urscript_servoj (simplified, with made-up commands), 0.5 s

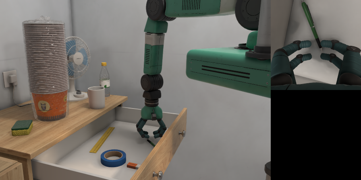R joints -7 81 95 1 4 -60, 507 52 24, 0 0 -100, 42 91 0, 20, tips 18 -17 130, 18 18 130, -18 19 130, -18 -18 130. Torso joints 840. Camera -362 634 496, 84 -49 -24, -50 -87 0
servoj([-0.1150, 1.4108, 1.6569, 0.0243, 0.0731, -1.0422])
rq_move(215)
set_thumb([0.018, -0.017, 0.130])
set_index([0.018, 0.018, 0.130])
set_middle([-0.018, 0.019, 0.130])
set_ring([-0.018, -0.018, 0.130])
set_torso([0.840])

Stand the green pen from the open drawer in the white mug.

servoj([-0.1357, 1.4462, 1.6269, 0.0190, 0.0681, -1.3107])
set_thumb([0.019, -0.018, 0.131])
set_index([0.018, 0.018, 0.131])
set_middle([-0.018, 0.018, 0.131])
